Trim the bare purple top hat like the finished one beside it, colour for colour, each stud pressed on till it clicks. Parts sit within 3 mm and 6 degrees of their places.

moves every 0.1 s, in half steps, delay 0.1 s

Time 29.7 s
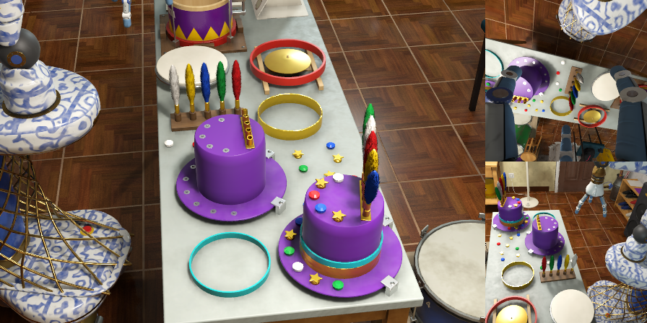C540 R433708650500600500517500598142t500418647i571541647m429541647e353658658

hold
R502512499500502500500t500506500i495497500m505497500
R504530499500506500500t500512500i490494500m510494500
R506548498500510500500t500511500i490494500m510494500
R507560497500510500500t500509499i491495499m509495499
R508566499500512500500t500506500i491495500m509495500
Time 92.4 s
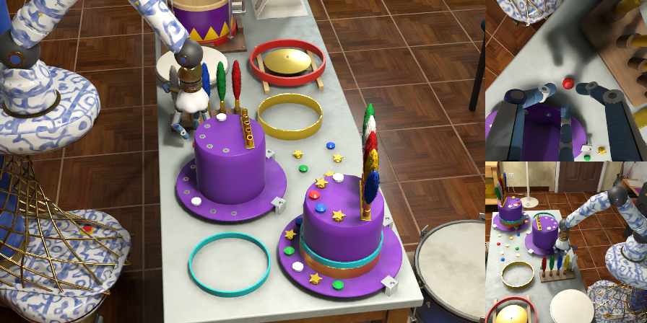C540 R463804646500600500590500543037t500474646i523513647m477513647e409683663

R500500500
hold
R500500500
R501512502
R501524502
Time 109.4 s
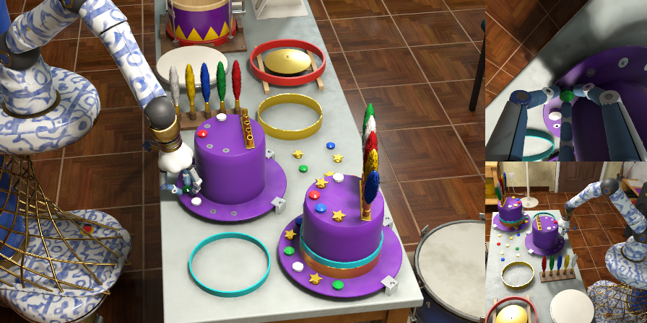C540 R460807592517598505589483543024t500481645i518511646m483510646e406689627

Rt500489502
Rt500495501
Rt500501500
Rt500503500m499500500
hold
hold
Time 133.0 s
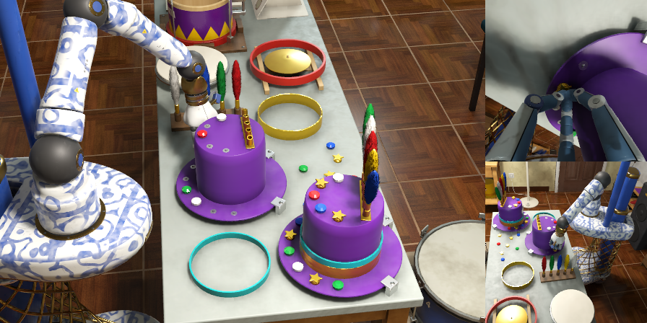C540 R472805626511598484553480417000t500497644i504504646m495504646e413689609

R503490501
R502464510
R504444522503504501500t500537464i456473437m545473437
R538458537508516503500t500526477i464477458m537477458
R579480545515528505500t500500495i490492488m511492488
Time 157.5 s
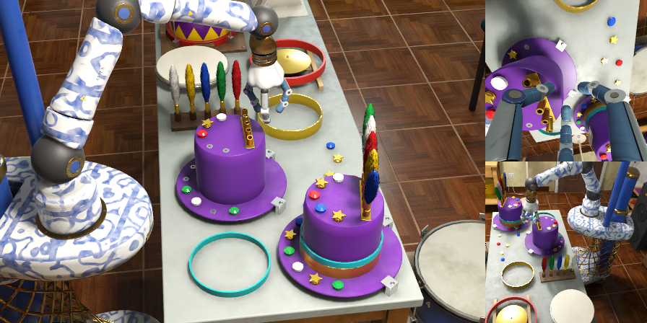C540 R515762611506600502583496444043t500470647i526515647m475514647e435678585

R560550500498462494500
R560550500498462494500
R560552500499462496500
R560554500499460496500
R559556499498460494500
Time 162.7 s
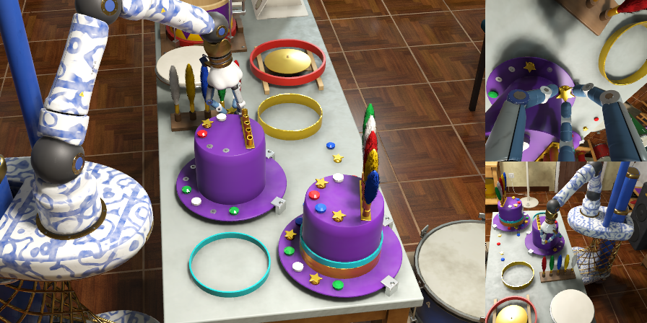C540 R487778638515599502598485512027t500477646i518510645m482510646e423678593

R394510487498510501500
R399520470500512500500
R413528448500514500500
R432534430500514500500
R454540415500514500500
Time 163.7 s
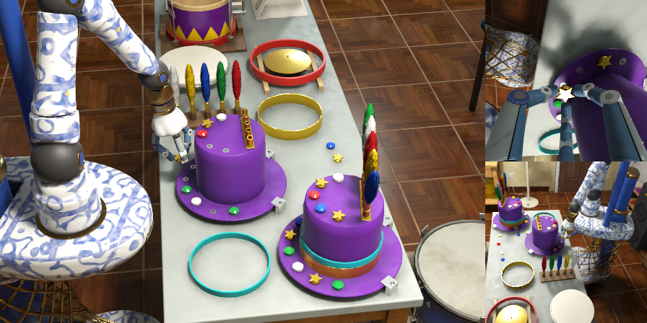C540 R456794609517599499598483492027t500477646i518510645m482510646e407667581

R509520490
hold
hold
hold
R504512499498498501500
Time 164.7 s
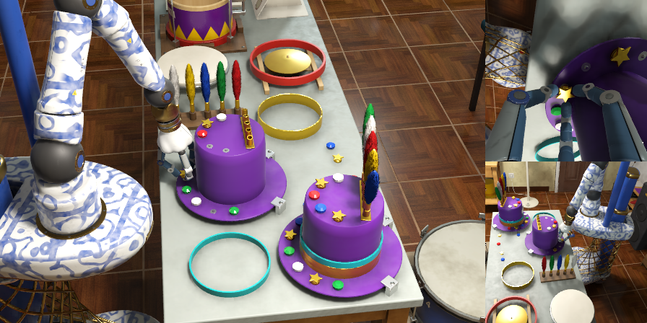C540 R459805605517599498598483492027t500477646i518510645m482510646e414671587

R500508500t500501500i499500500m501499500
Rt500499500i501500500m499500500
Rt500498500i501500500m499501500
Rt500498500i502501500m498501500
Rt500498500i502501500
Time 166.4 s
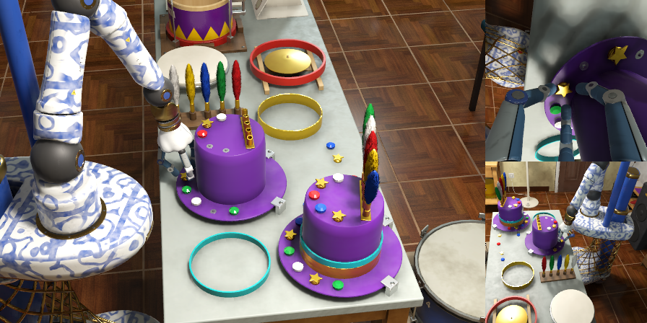C540 R459804605518598498598481491037t500474647i523513646m477513646e413671587

R500496500
R500498500499500498500
Rt500506499i496498500m503498500
hold
Rt500506500i496498500
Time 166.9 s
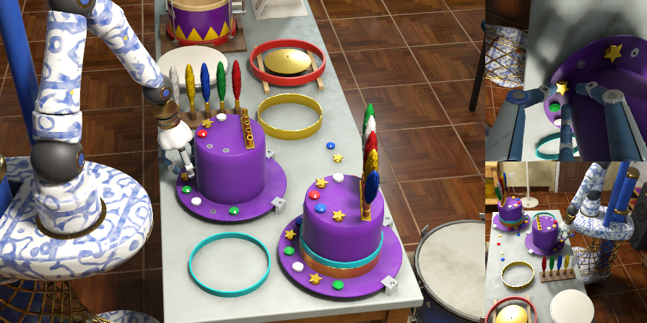C540 R460802605520598498597480490036t500475647i523513647m477513646e411670587

Rt500504500i496498500m503498500
Rt500504500i496498500m503498500
Rt500505500i496498500m503498501
Rt500505500i496497500m503498500
Rt500504500i496497500m504498500
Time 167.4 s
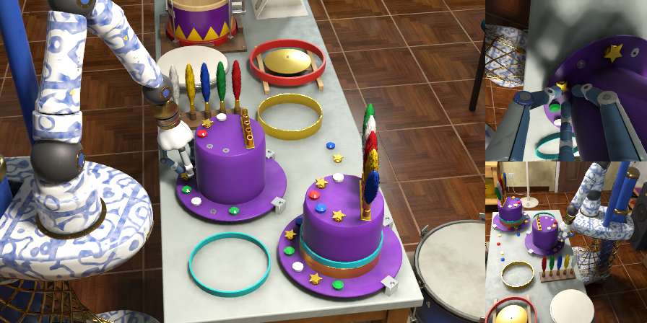C540 R460802605520598498597480490022t500483646i517510647m482510646e411670587

Rt500505500i496497500m505498500
Rt500505500i495498500m504498500
Rt500505500i495498500m504498500
Rt500505500i495498500m504497500
Rt500505500i495497500m504497500
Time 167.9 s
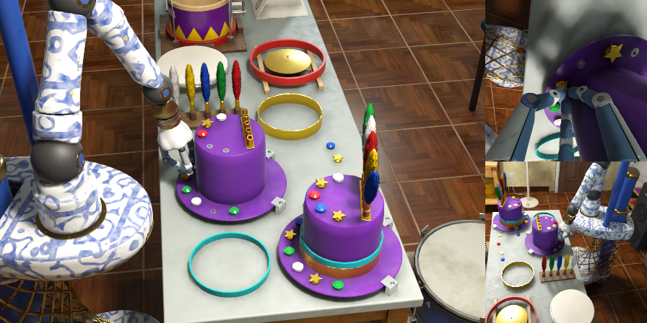C540 R460802605520598498597480490007t500491647i510506647m488507647e411670587

Rt500504500i495497500m504497500
Rt500503500i495497500m505497500
Ri496497499m505497500
R500504500m505497499
R500512500t500505497i493495496m505497497
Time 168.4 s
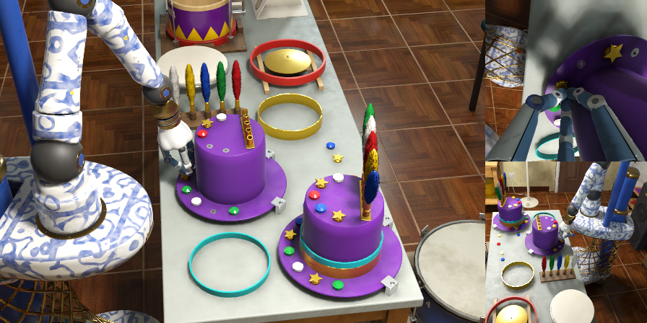C540 R460802605520598498597480490000t500493648i507505649m492505648e411670587

R500518500
R499520498
R499524498t500521487i473483478m525485480
R501528497t500535472i458474452m540476455
R501530497t500541460i454471432m545473436
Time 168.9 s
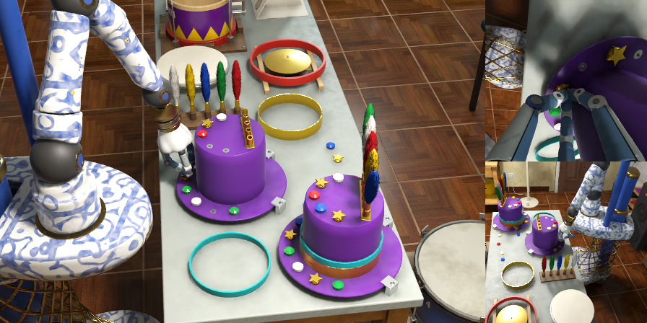C540 R460804606521598499597479490000t500497645i505506647m494505646e413671589

Ri455471433
Ri455471434m544473438
Ri456471435
Rt500538462
R502528493
R502530493
Rm543473439
Ri455470436
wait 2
R502510493
R500490494
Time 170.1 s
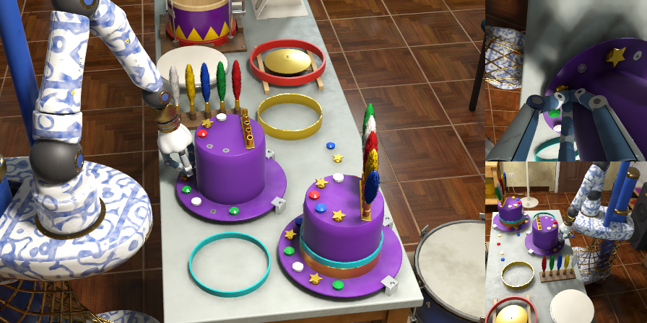C540 R460805606521598499597479490000t500499644i504506646m495506645e413672589

R492464495
R481436501501498502500t500537463i456471436m543473440
R482414503499492503500t500526477i464475458m535477461
R491398504497488503500t500499495i490490488m509492490
R501390502495482504500t500478502i516505500m485506501
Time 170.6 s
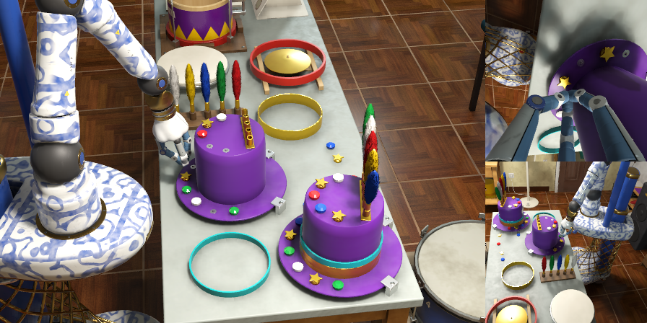C540 R457795605520598499598480492000t500499644i504507646m495506645e406666579

R510390498495480504500t500477502i519509501m483509501
R527394492496478506500m484510503
R542400486496474506500
R560412479494472507500
R575428471494472507500
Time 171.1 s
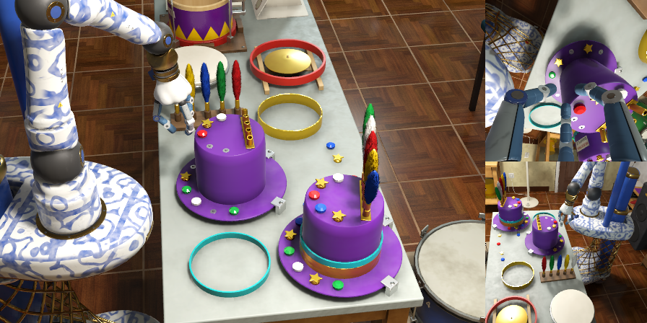C540 R462765604515599499598485512035t500474646i522513647m478512646e405659554

R590452466496472506500
R600472459497474503500e515512563
R606492457497476503500e528520579
R604504458497478503500e545526579
R603516456497480503500e565532569
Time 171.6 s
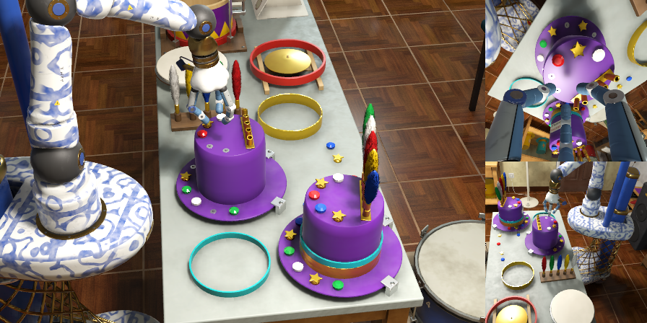C540 R485753595510599499593491536038t500473646i523514647m477513647e410661564

R602524459499480503500e576538559
R602534463499478503500
R599542468499476503500
R593554475499476503500
R585566482501478502500
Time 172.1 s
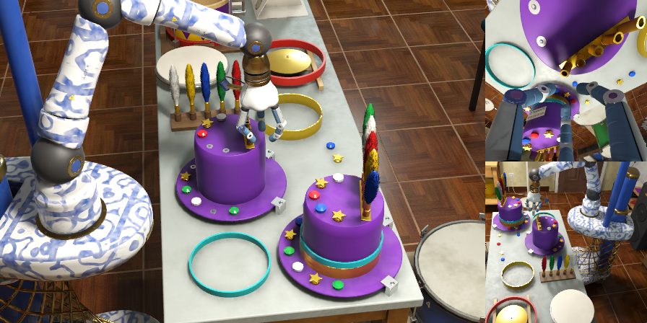C540 R509759585506600499586496552038t500473646i523514647m477513647e431672579

R576580490501478502500
R566588498501478502500
R555596509501478502500e569570512
R544600515501480502500e561572513
R536600516501482502500e553570510
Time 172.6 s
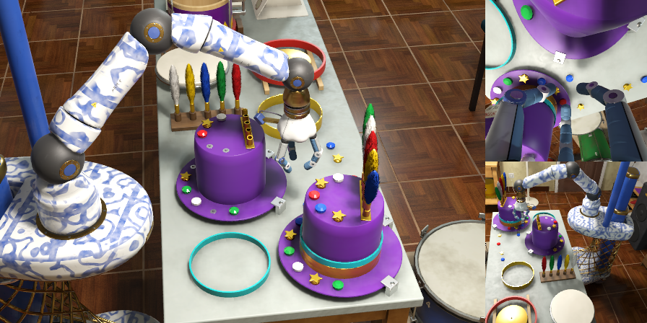C540 R530779582502600500573499568038t500473646i523514647m477513647e454690582

R531594514500486500500e545566506
R519576510502490499500e531550503
R509552507
R501526504
hold
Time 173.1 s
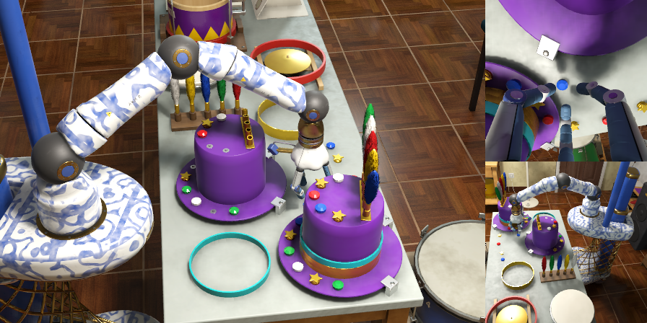C540 R538802585499600500564500577038t500473646i523514647m477513647e465705583

hold
hold
R499512503
R499526503
R498534501
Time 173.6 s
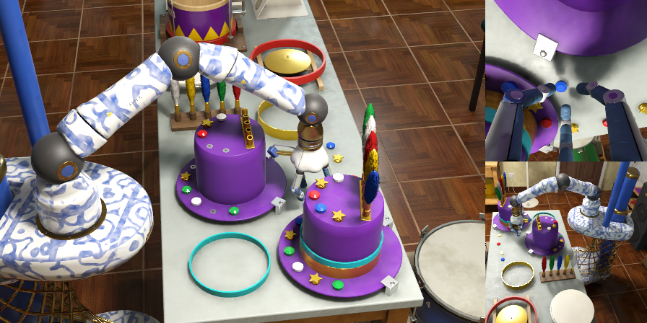C540 R538805585500600500564500577038t500473646i523514647m477513647e465706583

R498532501
R498528501
R498524501
R500514500
hold
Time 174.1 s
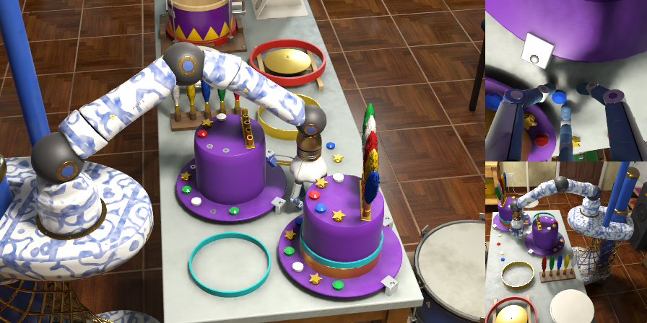C540 R537813585500600500564500577038t500473646i523514647m477513647e467710584

hold
Rt500502500i498499500m502499500
Rt500507500i496498500m504498500
hold
Rt500504500i496498500m504498500
Ri496498500m501500500
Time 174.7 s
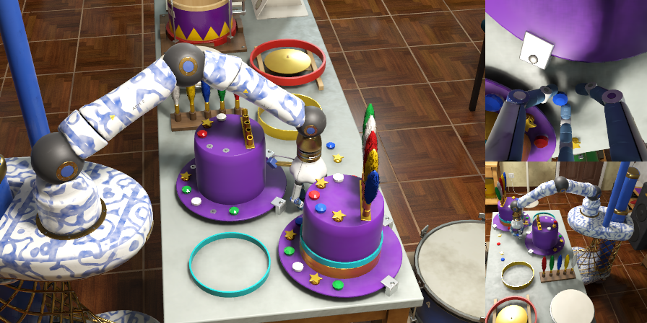C540 R538813585500600501564499577033t500477646i522513647m479512646e467710584

Rt500499500i496498500m499500500
Rt500501500i499500500m501499500
Rt500504499i497498498m506497498
Rt500507498i494497497m509495497
Ri493496497
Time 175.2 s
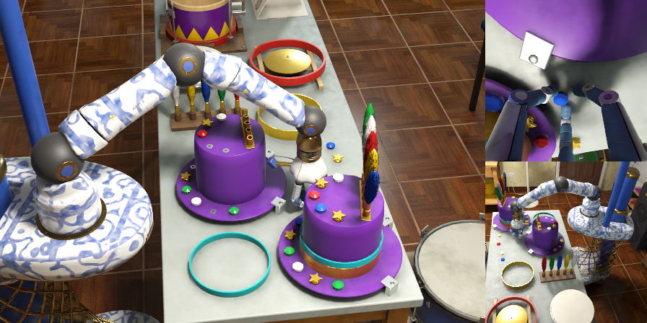C540 R538813585500600500564500577028t500478646i518510646m480512646e467710584

Rm506494497
Rt500507498m504493498
hold
Rm504492498
R500494500
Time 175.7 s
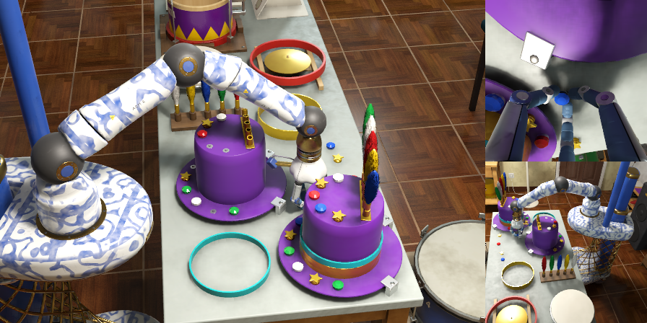C540 R537814585500600500564500577020t500480646i511506643m484512646e467710584

R500488500
R500482500m504491496
R500482500
hold
R500496500
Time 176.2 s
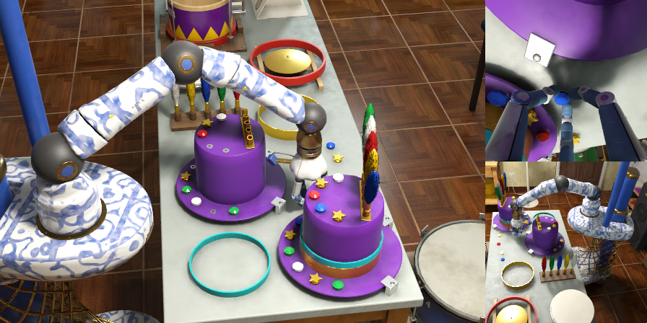C540 R537811585500600500564500577019t500480647i511506643m483512646e466708584

hold
hold
R498484501
R502466506
R511460524m504491498
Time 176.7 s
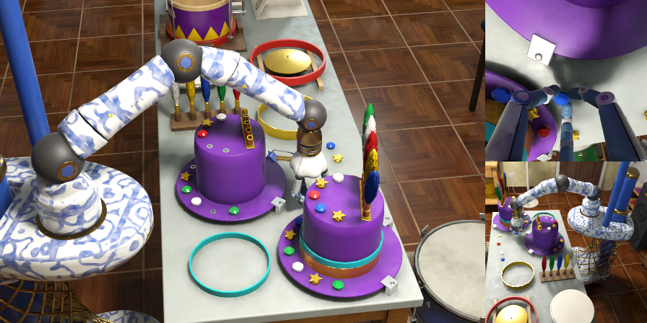C540 R537808585500600500564500577020t500480647i511506643m483512646e466707583

R521468539
R524500545
R521530539
R514546525
R504542511
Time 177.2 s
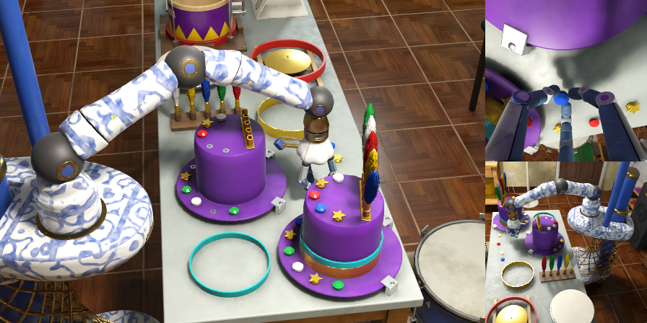C540 R542807595500600500564500577020t500480647i511506643m481511647e467712585

R501532502e503520507
R499524498
R500512500
hold
hold
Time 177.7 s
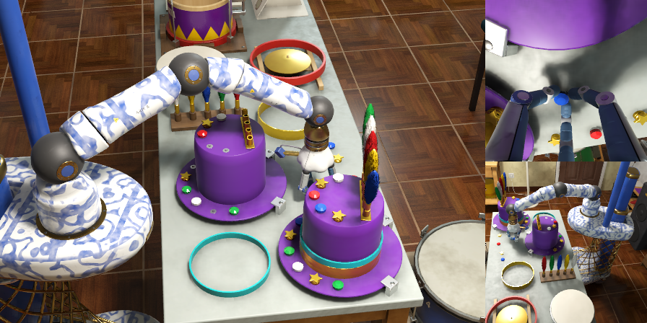C540 R543813596500600500564500577020t500480647i511506643m482511647e469718586

Rt500503499m503496499
Rt500501500m501500500
Rt500499500i501501500m499501500
Rt500498500i502501500m498501500
Rt500497500i503502500m497501500
Rt500496500i503502500m497501500
Rt500493500i507504501m494502500
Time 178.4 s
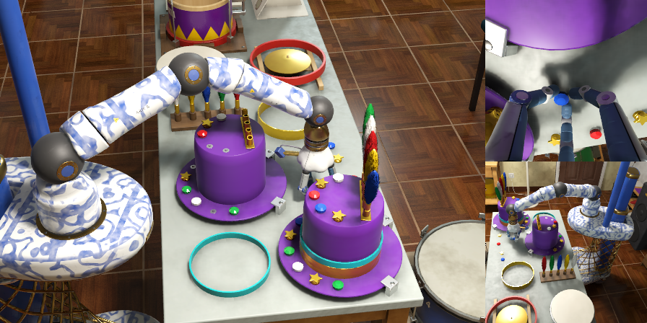C540 R543813596500600500564500577022t500479646i512507643m481512647e469718586

Rt500493500i508504502m494502500
Rt500493501i508504503m493502501
Rt500495501m495502501
R499492498t500496501m496502501
R500472496498502501500t500499500i500501500m500501500
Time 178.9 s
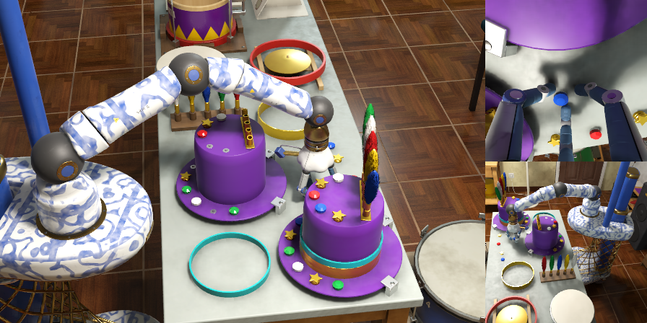C540 R543814596500600500564500577036t500473646i521512646m476514646e469718586

R503456492496506500500t500505499i495497498m507497498
R504454488492510497500t500508498i492496497m510494497
R504468488492510497500t500499500i501501500m500500501
R502484493t500498501i505503502m498501502
R501496497498502501500
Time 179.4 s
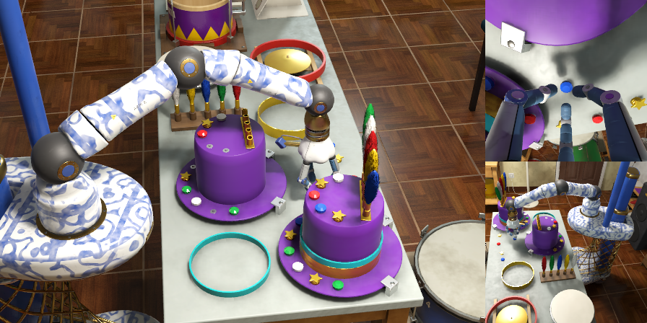C540 R543805593502600496568502573028t500476645i517510644m480511645e467713587

Rm499501500
hold
R501506502500498500500
R501520504
R503530503500496500500
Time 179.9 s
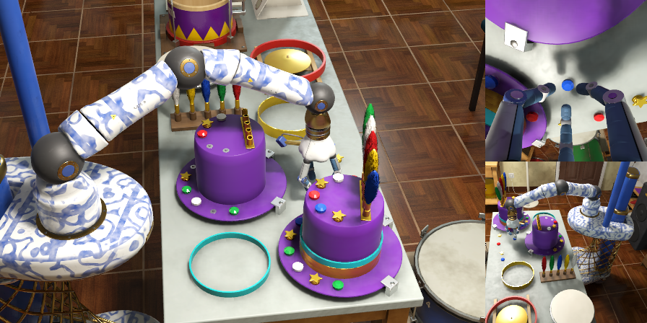C540 R544805593501600495569503573038t500473647i523514647m477513646e467714587

R503534501500496500500
R501530502
R501526502
R500520500
hold
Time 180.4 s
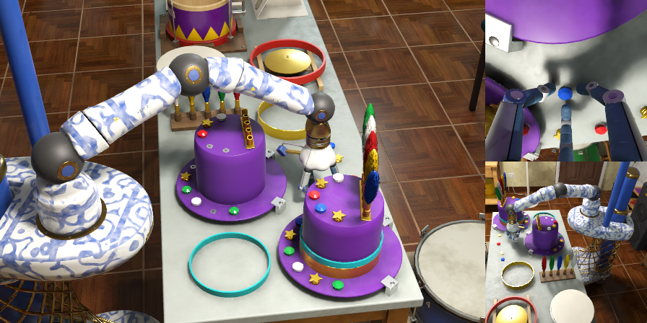C540 R544813594501600495567503574038t500473647i523514647m477514646e469719587

hold
hold
Rt500506500i497498501m504497500
Rt500511500i492495501m509495500
Rt500511500i491495501m509494500
Rt500503499i495497499m504497499
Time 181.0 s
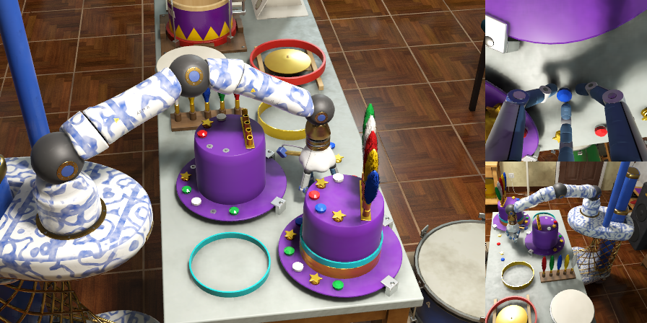C540 R544813594501600496567502574031t500478647i521512646m480512647e469719587

Rt500506497i491495496m508495496
Rt500508496i489494494m511494494
Ri490494496
hold
hold
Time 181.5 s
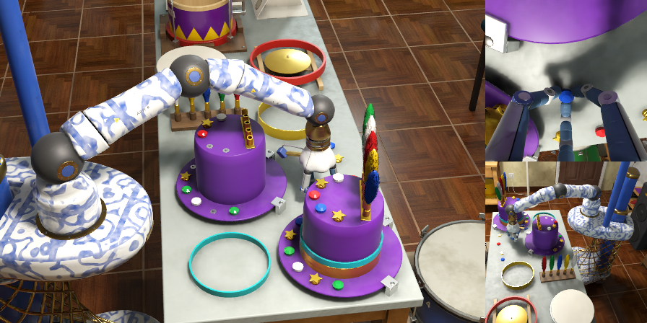C540 R544814594501600496567502574020t500483646i516509645m484509646e469719587

R498482501
R497458508500498500500
R494442534
R488442564500496500500
R475458587497494499500e472494539
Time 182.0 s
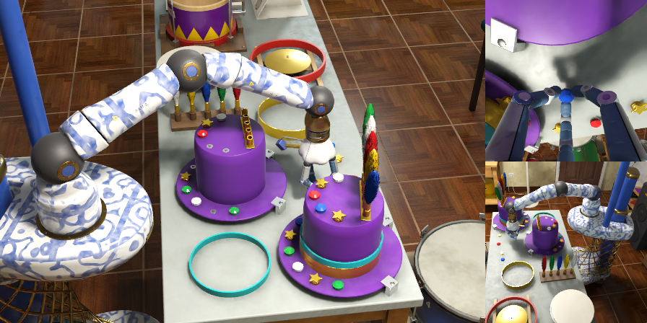C540 R544808595502600496567502575020t500483646i516509646m485509646e467716588

R460476597497492499500e463496549
R442488593500488500500e454484548
R428492586500486500500
R418494581499484498500
R414496576499484498500
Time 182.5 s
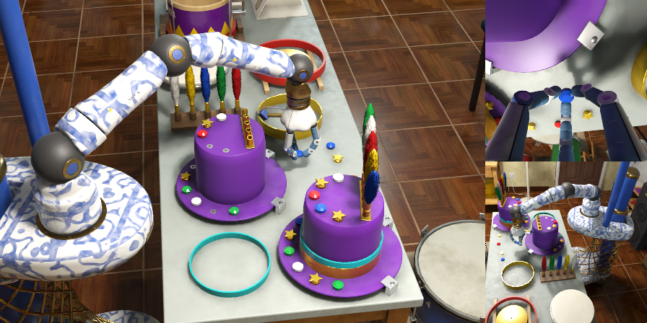C540 R532800620503600495560502580020t500483646i516509646m485509646e457711599

R410498571499482498500
R408498567497482499500
R403498561497480499500e433474532
R400498551498480501500e428470524
R395496534497478499500
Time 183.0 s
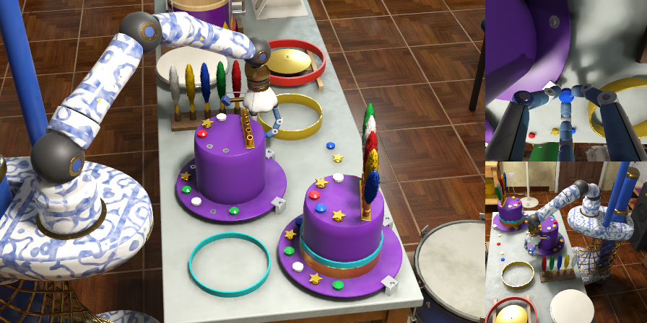C540 R510799638506600494547502588020t500483646i516509646m485509646e439702608

R390494514497474499500
R391490488497472499500
R396488465496472500500
R405488442496474500500
R416488425495476498500e444438455
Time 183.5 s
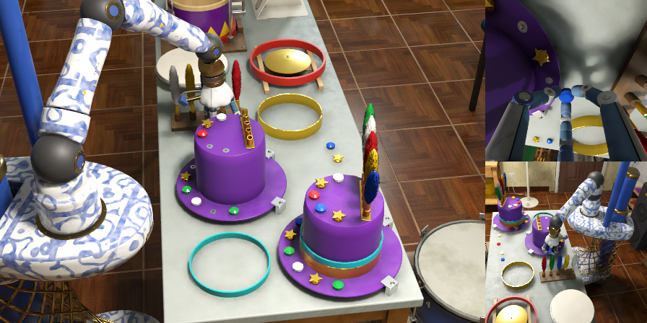C540 R479798640509599494523504597020t500483646i516509646m485509646e420688606

R427494417495476498500e452446454
R439502419496478500500
R464516439496486501500
R488524462496492501500
R502520482
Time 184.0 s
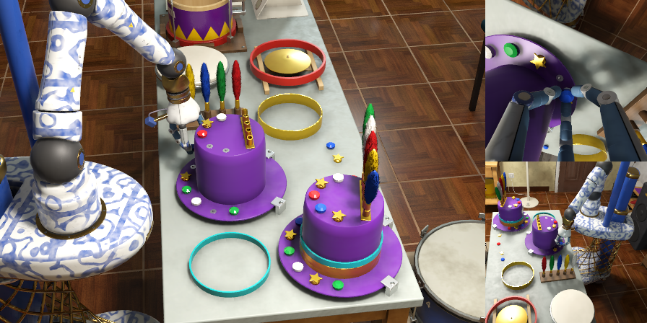C540 R462798621512599494504506600020t500483646i516509646m485509646e410675595

hold
Ri490494495m509494496
R500498500
R500500500t500508496i488494494m510493495
R503510497499500496500t500509496i488493493m511493494
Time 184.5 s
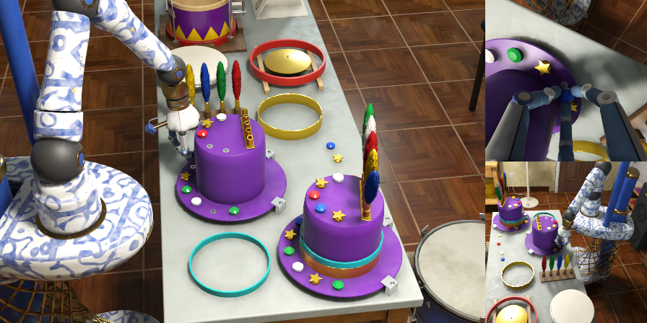C540 R462800619512599493502507600020t500483646i516509646m485509646e411676595

R506520493495500493500m512493494
R504524494495500493500
R503524497498500494500
R503520497
R501516497t500507497i491495496m509495496
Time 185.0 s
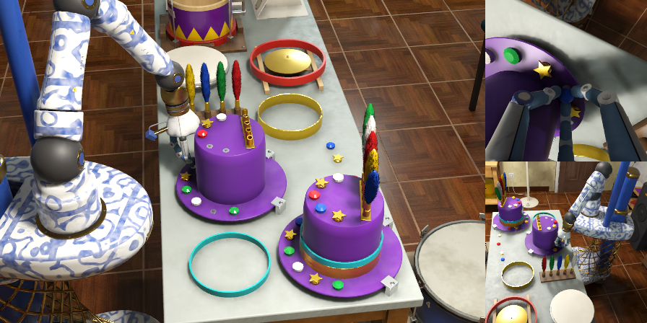C540 R463804618516598490502510600019t500483646i515509646m484508646e410679599

R499508498t500502499i497498499m503498499
Rt500499500i501500500m499500500
R500502500t500499500i501501500m499501500
Rt500498500i502501500m499501500
Rt500498499i503502500m498501499
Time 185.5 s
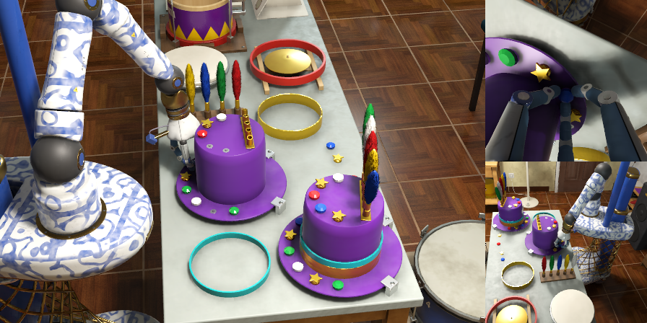C540 R463807618516598490502509600022t500481646i516509645m483509647e411680600

Rt500497500i504502501m498502500
R500500500t500498500i504503501
R500498500t500501501i501501502m502500501
R500486500t500504501i499500502m504499501
R500474500t500506500i496498501m505498500
